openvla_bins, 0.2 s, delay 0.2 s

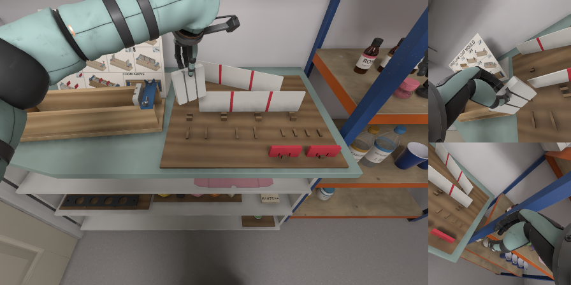R 398 -122 349, 0 65 76, 17 -75 64, 21, tips 13 22 105, 20 56 105, 6 56 105. L -67 -189 503, 0 65 76, 51 66 -56, 11, tips 13 -29 104, 18 -52 105, 3 -53 105. Base. Head 0 40. Camera 469, 0 -65 -76

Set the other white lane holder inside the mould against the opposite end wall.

128 128 128 128 128 128 67 128 128 128 128 128 128 128 128 128 128 128 128 128 128 128 0 128 128 128 128 128 128 128 128 128 163 138 128 128 128
